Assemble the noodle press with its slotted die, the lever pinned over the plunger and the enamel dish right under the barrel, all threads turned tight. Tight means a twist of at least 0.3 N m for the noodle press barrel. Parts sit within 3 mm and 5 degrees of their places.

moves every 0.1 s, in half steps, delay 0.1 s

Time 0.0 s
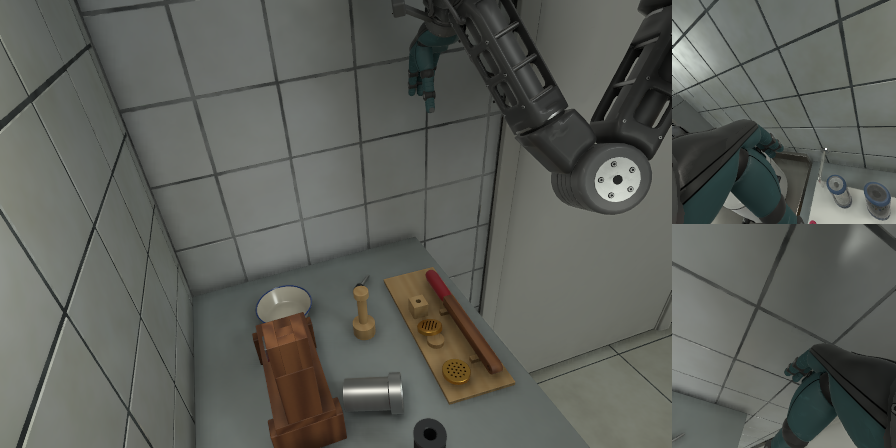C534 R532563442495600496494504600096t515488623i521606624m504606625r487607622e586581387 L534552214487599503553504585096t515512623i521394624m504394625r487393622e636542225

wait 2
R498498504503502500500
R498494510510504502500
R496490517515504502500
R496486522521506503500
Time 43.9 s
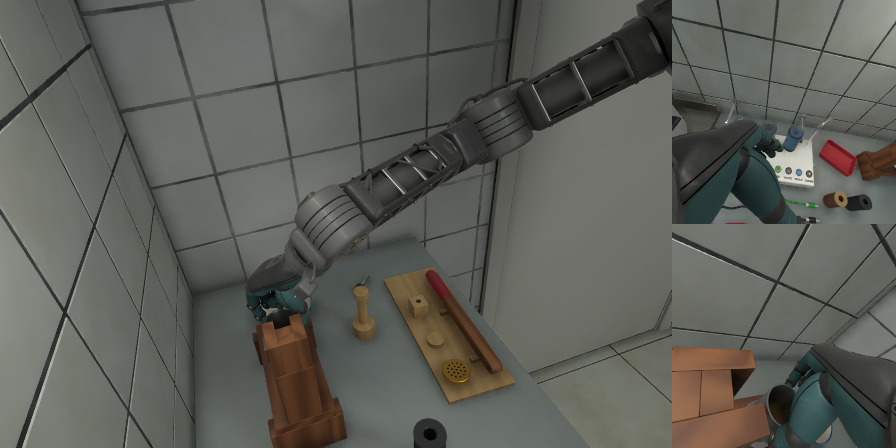C534 R465619364500600499413500550030t514515624i515576625m507544564r490541557e556570416 L547567252490574566575462554096t515512623i521394624m504394625r487393622e647571219

R502500499502580499500t503517498m500501499r500502499
R502500499502552499500
R502500499502524499500
hold
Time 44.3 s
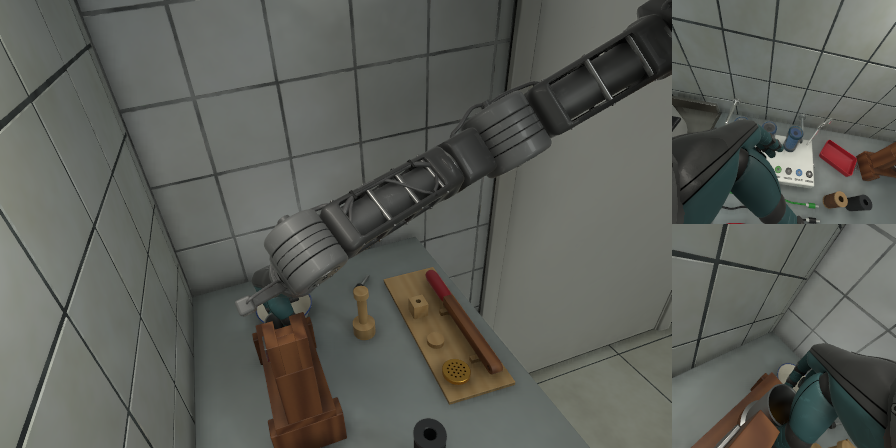C534 R465619364499600500447500585030t514515624i515576625m507545563r490543556e554565396 L547566252490574566575462554096t515512623i521394624m504394625r487393622e647571219

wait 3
R500500497
hold
hold
R500502497500498500500t502512498i501489498
R500502497500492500500t500503500i500497500
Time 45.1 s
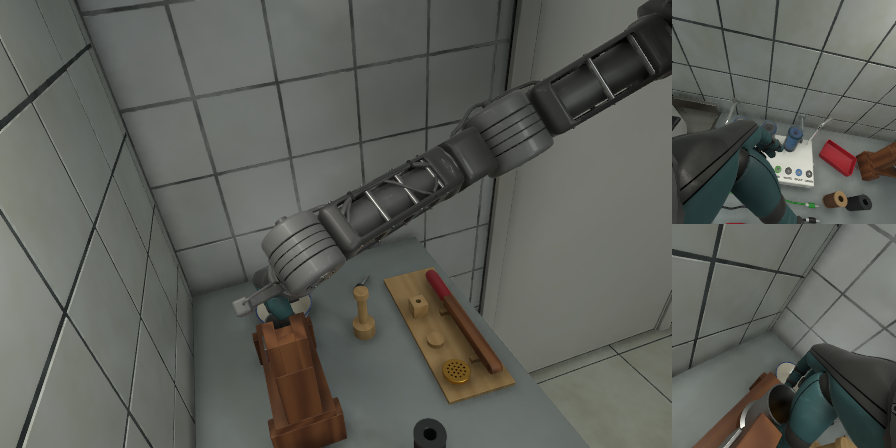C534 R465619364500600500447500585030t515516624i515576625m507545563r490543556e554564394 L547567252490574566575462554096t515512623i521394624m504394625r487393622e647571219

R499500498500472500500t500498500i500501500e500510543
R499500498500448500500t500496500i501502500
R498502501500422500500t500494500i501504500m500500501
R500502500499404498500t500495500i501505500m500499505r500498505
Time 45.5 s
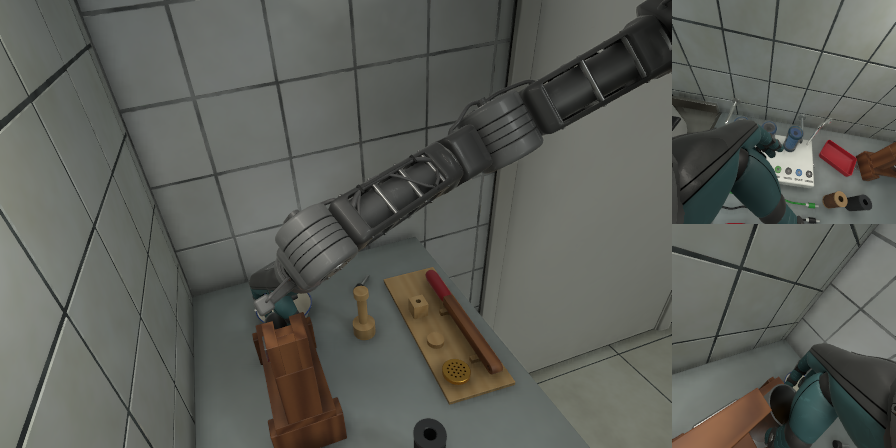C534 R465619363500600501427499568034t515513624i515580625m507545563r490543556e554567402 L547567252490574566575462554096t515512623i521394624m504394625r487393622e647571219

R500502503499396498500t500497500i500504500m500499506r500497506
R500500503497396500500i500502500m500500506r500498507e515498593
R500498503498396501500t501500500m500500506r500499506
R498498501498396501500m500500505e505476560
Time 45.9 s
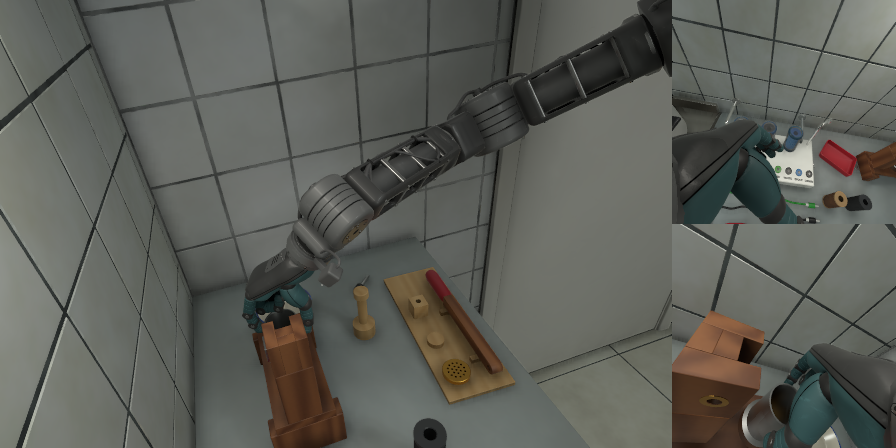C534 R466620363500600500400500501039t515510624i515584625m507544569r490540562e557570423 L547566252490574566575462554096t515512623i521394624m504394625r487393622e647571219

R498498501497406500500t500501500
R497498503497416500500m500500502r500500501
R497498500499422498500
R497498500500422500500
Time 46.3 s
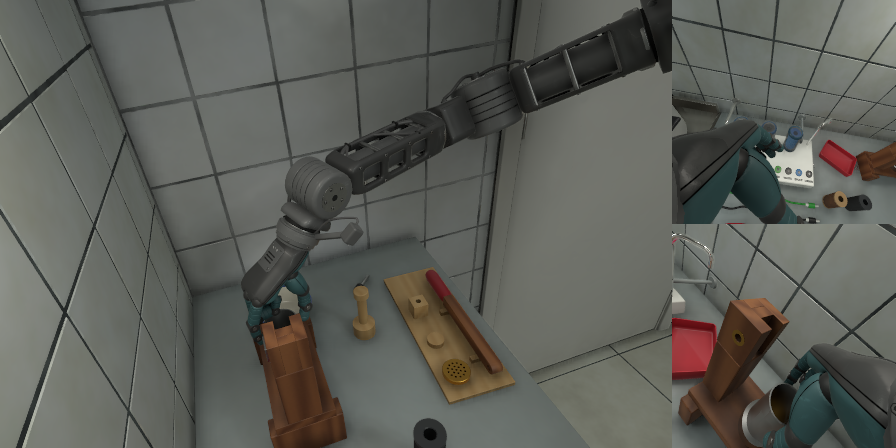C534 R466620363500600500421500439039t515510624i515584625m507544574r490540566e557566431 L547567252490574566575462554096t515512623i521394624m504394625r487393622e647570219

R498500501500422500500t500501500i500499500
R498500501500426500500t500511500i500489500
R500500500500430500500t500507500i500492500m500500499
R500498497498450501500t500504500i500496500m499500500
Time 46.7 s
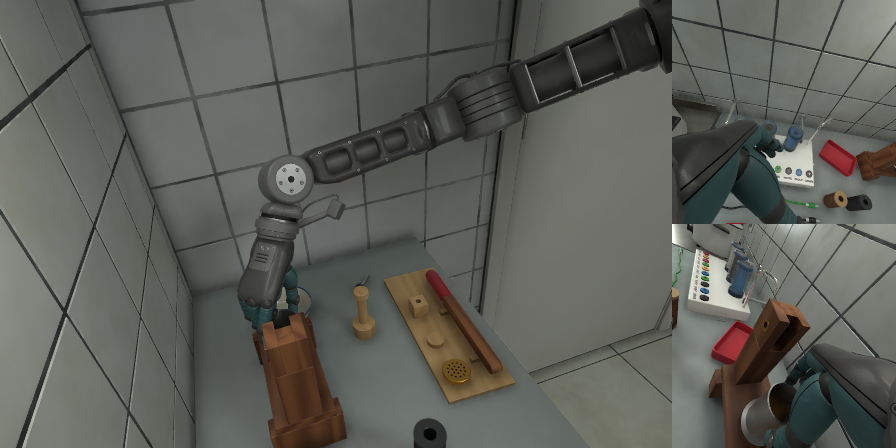C534 R465620364500600500464500407032t515515624i515579626m507544574r490540566e554563422 L547567252490574566575462554096t515512623i521394624m504394625r487393622e647570219

Rt500505499i501493499
R501500502503514500500t501518497i502483497m500500497r500500497
R500500500503546500500t501528494i503473493
R501502502500566500500t502529493i503473493r500500497
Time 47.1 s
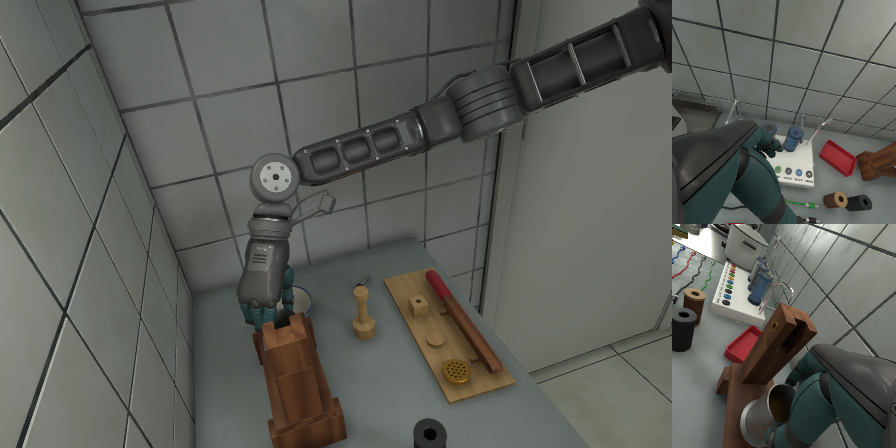C534 R465620363500600501470501405030t514515624i515577625m506544572r490540564e552561416 L547566252490574566575462554096t515512623i521394624m504394625r487393622e647570219

R501502502498576501500t503530493i503471493m500500497r500500497
R502502499500580500500m500500497e527534540
R502502499499584498500i503471492m500500497r500500497e531552508
R502502499499590498500m500500497r500501497e529560482
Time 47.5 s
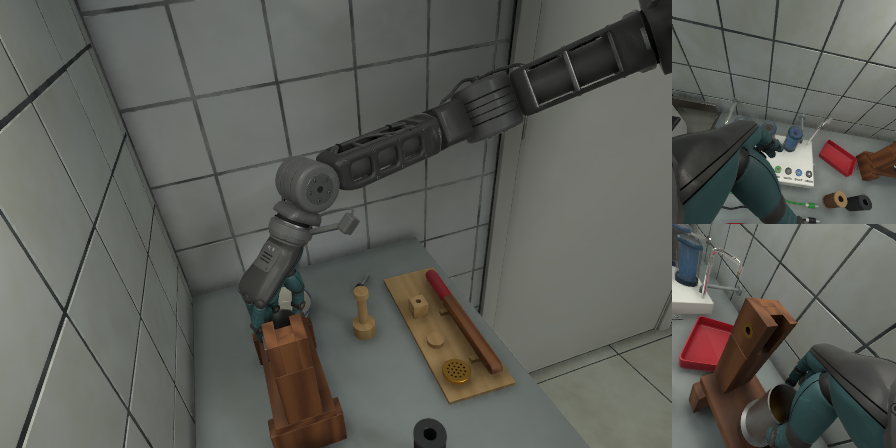C534 R465620363500600501425500434029t514516624i515576625m506544568r490540561e557567429 L547567252490574566575462554096t515512623i521394624m504394625r487393622e647571219

R502502499500596500500
R500502500500602500500t505530493m500500497r500501497
R500502500500608500500
R502502499502612499500
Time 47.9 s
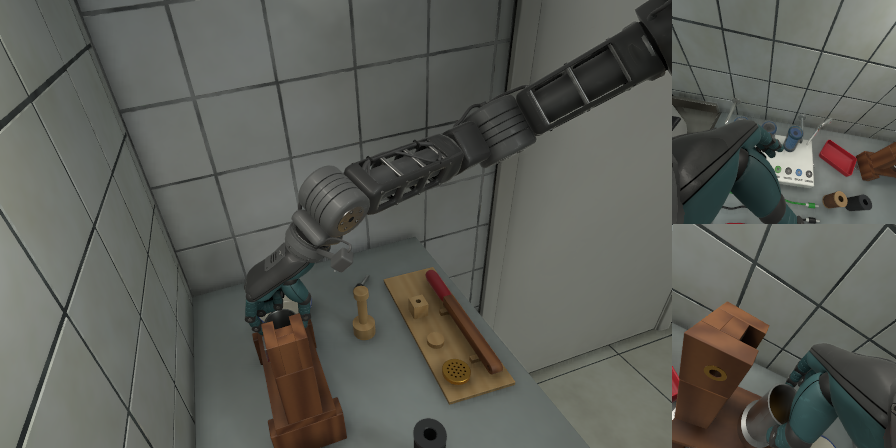C534 R465620364500600499400500498029t514516624i514576625m506544565r490541557e561576423 L547567252490574566575462554096t515512623i521394624m504394625r487393622e646571219

R502502499503608500500m500501498r500501499
R502502499503592500500
R503500500502566499500t510529493i503472492r500502499
R503500500502536499500
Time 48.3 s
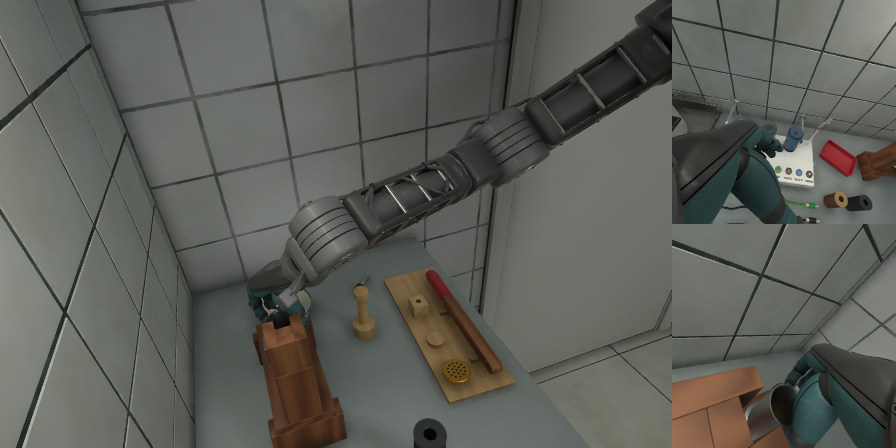C534 R465620363499600499422499562028t505517623i517576625m506545563r490542556e558575406 L547566252490574566575462554096t515512623i521394624m504394625r487393622e647571219

Rt519528494i501473493
hold
R504500502t522528494
R504500502500502497500t514517498i499483496
R503500500500498497500t502503500i499497500
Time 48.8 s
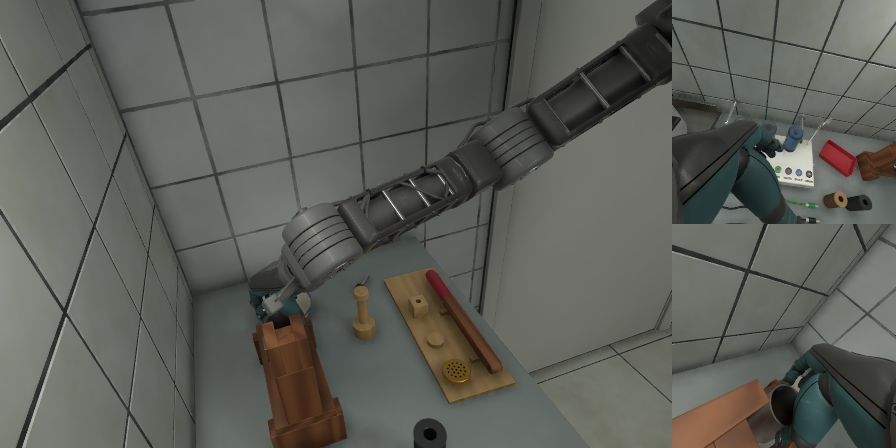C534 R465620363498600500427499568027t504518623i520575626m506545563r490544555e558574401 L547566252490574566575462554096t515512623i521394624m504394625r487393622e646571219

R503502500500494497500t499498500i499502500
R503502500500492497500t499496500i499504500
R503500500500492497500t502491500i499507500m500500502r500499502
R501498502500494497500t507493501i498508500m500499506r500498505
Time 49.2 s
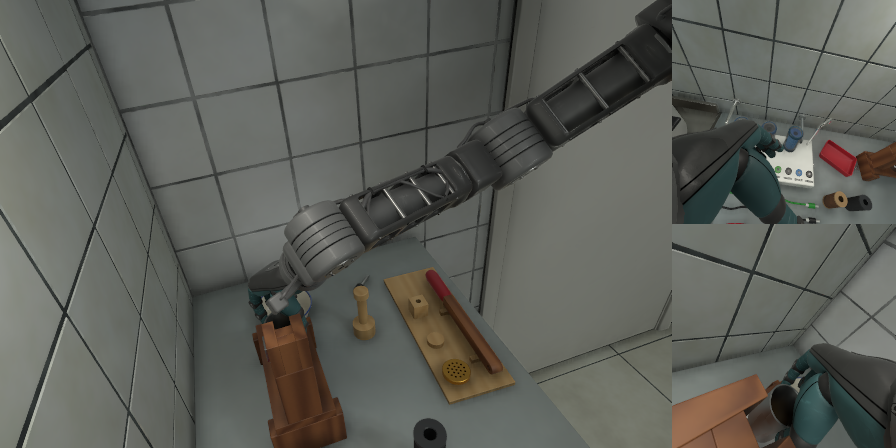C534 R465620363499600500424499565031t503515623i519578626m506545563r490544555e558574403 L547566252490574566575462554096t515512623i521394624m504394625r487393622e647571219

Rt509496501i497505500r500497506
R500498500500498500500t508500501i497500500m500500506r500498507
Rt505501500m500500506r500499505
Rt503501500r500500504
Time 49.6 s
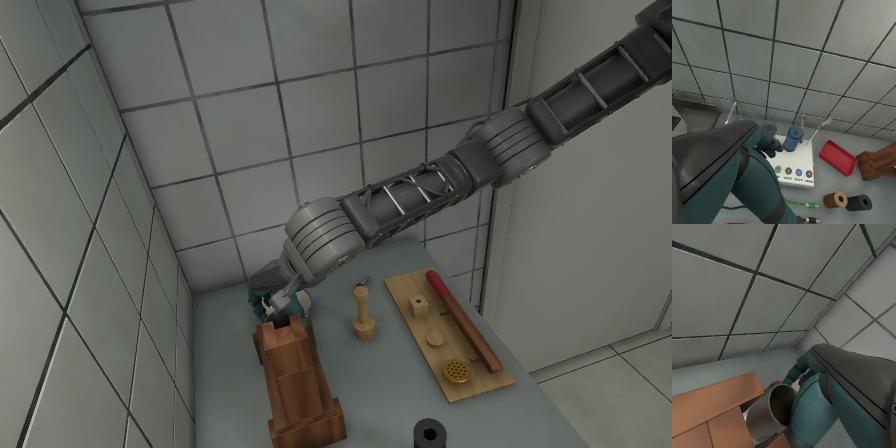C534 R465619363500600500422500562040t511509624i516585626m506544569r490541562e558574403 L547567252490574566575462554096t515512623i521394624m504394625r487393622e647571219

Rr500500502
Ri499500499m500500501
Rt501503500i499498499m500500501r500500501
R504490505497500503500t501505500i500496499
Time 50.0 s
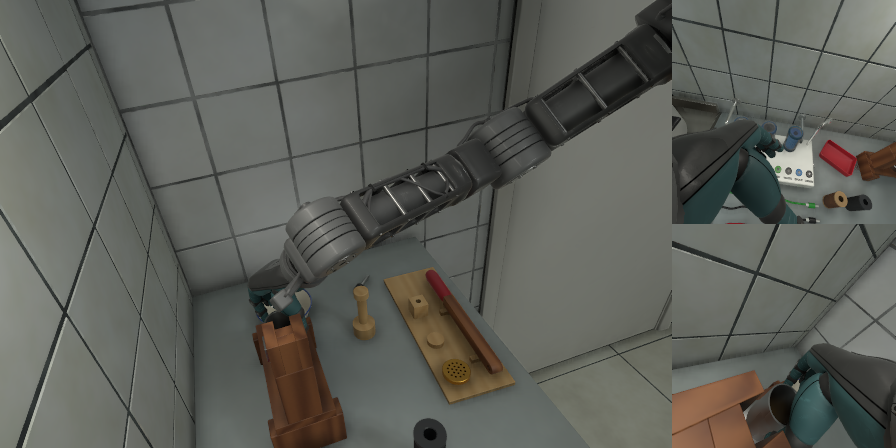C534 R465619363500600500421500562038t514510624i515583625m506544574r490540566e558574404 L547567252490574566575462554096t515512623i521394624m504394625r487393622e647571219

R506478510492502507500i500495500
R515470526485502513500t500504500i500495500
R527466543476502518500t500501500i500498500
R544482562472504522500t501507500i501493500m500500499r500500499e554544615
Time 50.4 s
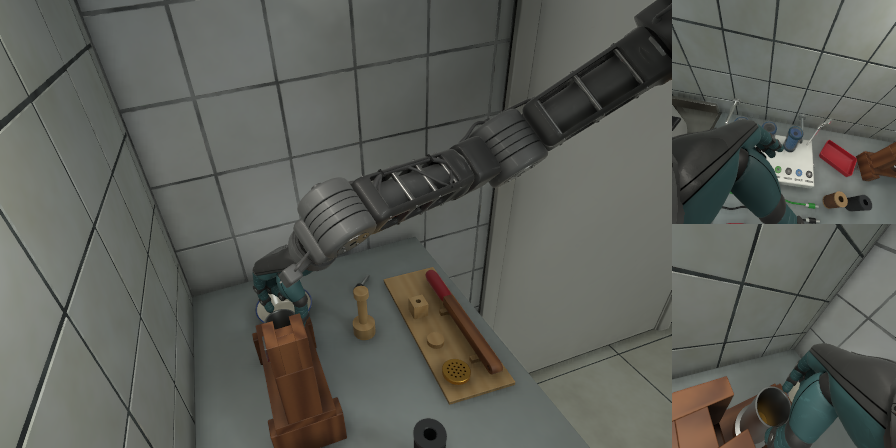C534 R467614367492599492422499563031t515515624i515577625m506544574r490540566e560577410 L547566251490574566575462554096t515512623i521394624m504394625r487393622e647571219

R556502573470504524500t501514498i501487498m500500497r500500497
R566526578471504525500t500501500i500499500m500499500r500499500
R570540577470504526500i499505501m500500501r500500501
R573546571469506525500
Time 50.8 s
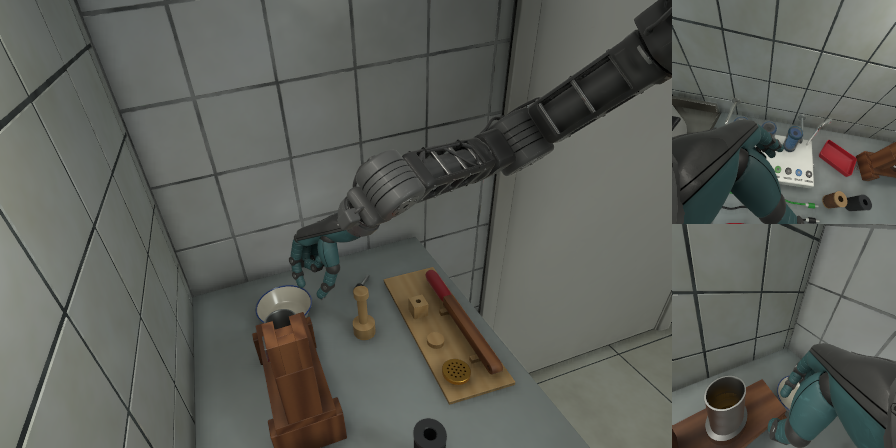C534 R479616381475593473424499565020t516522624i516571625m506543573r490540565e575587435 L547566252490574567575462554096t515512623i521394624m504394625r487393622e647571219

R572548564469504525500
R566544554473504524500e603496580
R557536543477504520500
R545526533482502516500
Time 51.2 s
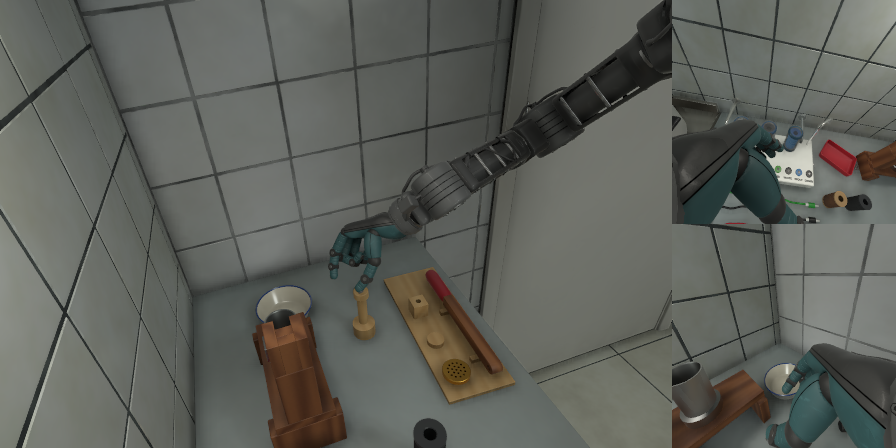C534 R493624393458579455426499567028t515517624i515577626m506544574r490540566e598589456 L547567252490574567575462554096t515512623i521394624m504394625r487393622e647571219

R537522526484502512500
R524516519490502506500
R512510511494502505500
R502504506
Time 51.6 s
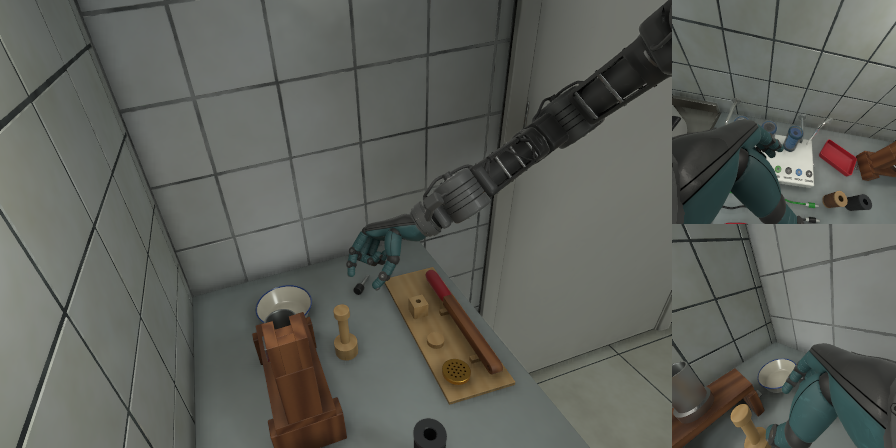C534 R499628397452571448427500568028t515517624i515577626m506544574r490540566e610588462 L547567252490574567575462554096t515512623i521394624m504394625r487393622e647571219

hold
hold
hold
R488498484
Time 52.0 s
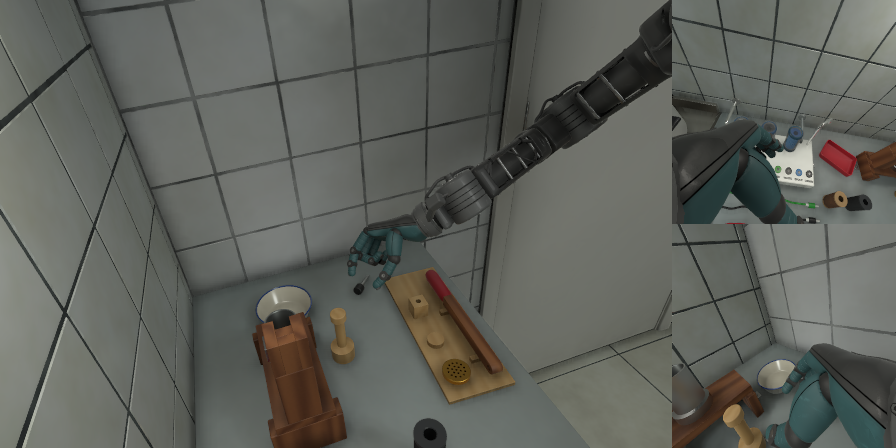C534 R499628398451570448427500569028t515517624i515577626m506544574r490540566e612588462 L547567252490574566575462554096t515512623i521394624m504394625r487393622e647571219

R477498467
R467498457
R466498455
R466496455502498499500e460514463
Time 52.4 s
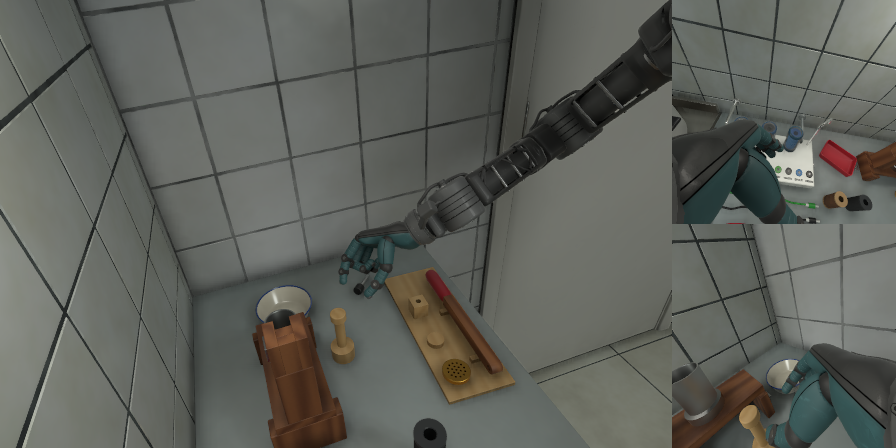C534 R494628392451570448427500569028t515517624i515577626m506544574r490540566e608592457 L547567252490574566575462554096t515512623i521394624m504394625r487393622e647571219

R470496460e464510468
R479498473e476506476
R490500485e488506486
R495500494
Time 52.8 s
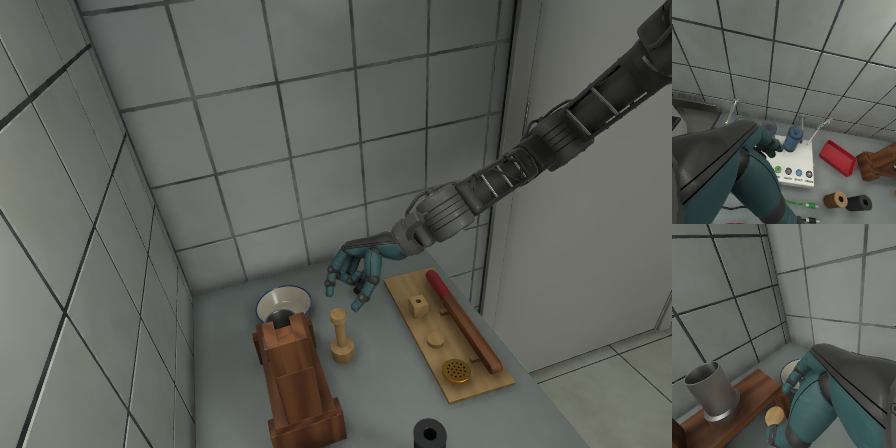C534 R489627384452571448427500568028t515517624i515577626m506544574r490540566e601594450 L547566252490574566575462554096t515512623i521394624m504394625r487393622e647571219

hold
R500500500
hold
hold
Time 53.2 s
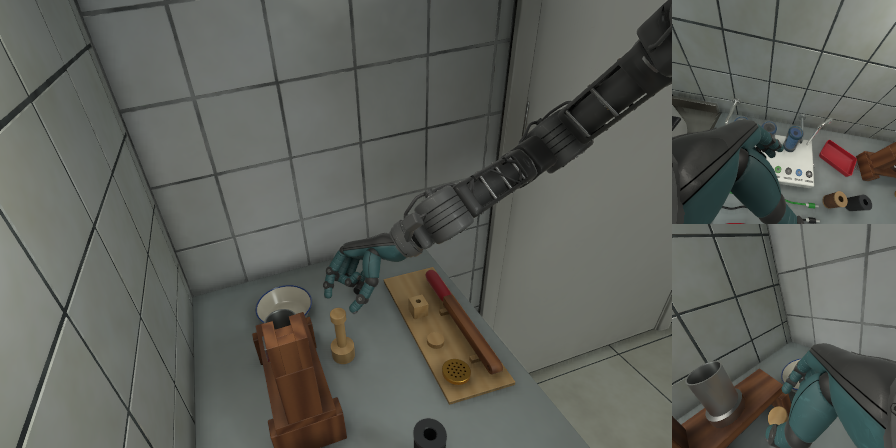C534 R488627384452571448427500568028t515517624i515577626m506544574r490540566e600595449 L547566252490574566575462554096t515512623i521394624m504394625r487393622e647571219

hold
hold
R500498503
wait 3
R497510497
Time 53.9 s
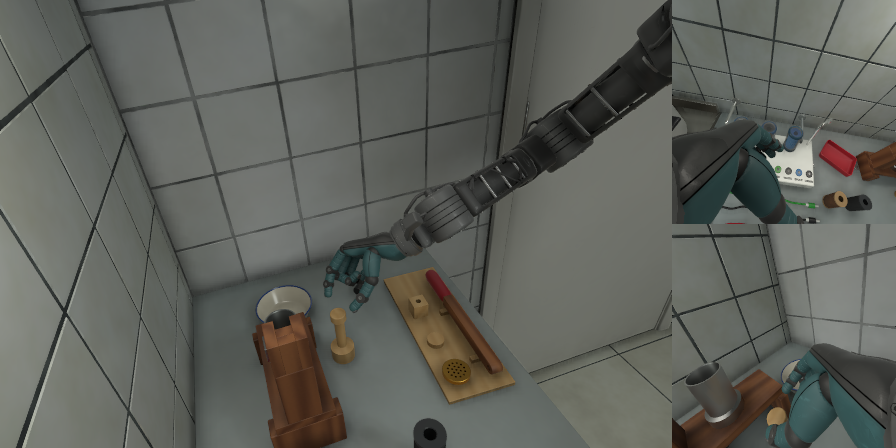C534 R488627384452571448427500568028t515517624i515577626m506544574r490540566e600595450 L547567252490574566575462554096t515512623i521394624m504394625r487393622e647571219

R495520494
R495528491
R495528491
R495524494
